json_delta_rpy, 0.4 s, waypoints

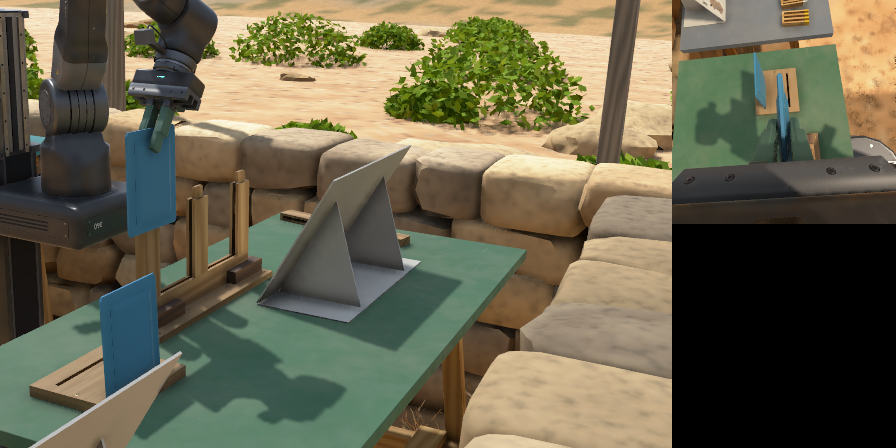R 474 -313 344, 2 -54 -84, -100 0 -2, 13. Base. Camera 1304 -1474 615, -38 88 -27, 91 41 4

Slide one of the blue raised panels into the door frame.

{"arm": {"position": {"x": -15.0, "y": 90.6, "z": 47.9}, "rotation": {"roll": 0.7, "pitch": 0.1, "yaw": 0.0}, "grip": 0.00}, "base": {"forward": -0.1, "left": 0.0, "turn_left": 0.0}}
